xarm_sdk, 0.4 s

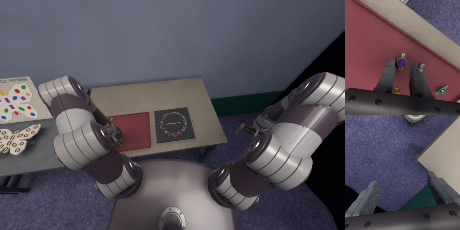R 326 -390 138, 0 0 -100, 43 91 0, 94. L 284 364 40, -1 -1 -100, -57 82 0, 30. Base. Camera 12 5 790, 55 4 -83, 7 -100 0
right.set_servo_cartesian([326.5, -390.2, 137.7, 179.8, -0.3, 154.8])
right.set_gripper_position(850)
left.set_servo_cartesian([283.8, 363.9, 40.5, -179.8, -0.7, -145.2])
left.set_gripper_position(271)
base.move(0.0, 0.0, 0.0)

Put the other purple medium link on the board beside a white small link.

right.set_servo_cartesian([326.4, -390.3, 137.7, 179.8, -0.2, 154.8])
left.set_servo_cartesian([282.7, 361.5, 30.8, -179.9, -0.7, -145.2])
